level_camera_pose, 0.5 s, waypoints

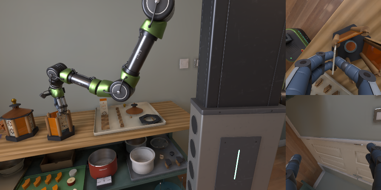R 551 240 1068, 9 54 84, 6 -84 53, 126, tips 0 -75 146, 12 74 147, -12 74 147. L -466 325 809, 7 100 -5, -78 9 62, 0, tips 0 10 145, 12 -6 146, -12 -6 146. Base. Camera 487, -1 29 96, 100 3 0
R638560517509554584506416553126t500500500i500500500m500500500 L383581452507600495422509562000t500500500i500500500m500500500 B500500500

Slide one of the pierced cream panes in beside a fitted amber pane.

L383589452507600495422508562009t500506500i500494500m500494500
